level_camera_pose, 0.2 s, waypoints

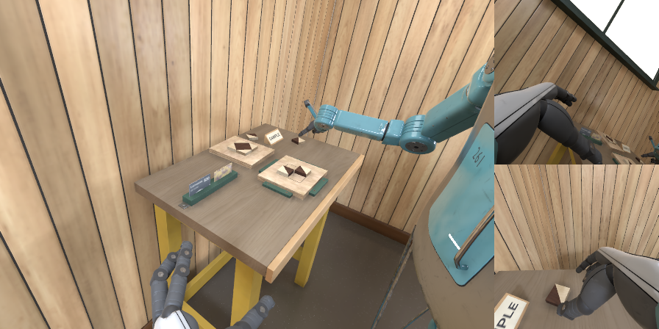R 296 411 1044, -41 73 55, 81 1 59, 47, tips 15 4 124, 15 89 125, 7 43 74. L -6 277 207, 31 12 94, 89 32 -33, 96, tips 15 12 123, 21 -106 124, 4 -106 125. Base. Camera 476, 4 49 87, 100 -8 0
R574603511459573555581501559047t500500500i500500500m500500500 L498569302531512594589532467096t500500500i500500500m500500500 B500500500

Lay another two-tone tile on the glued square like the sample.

R573605512459573555581501559044t500503500i500497500
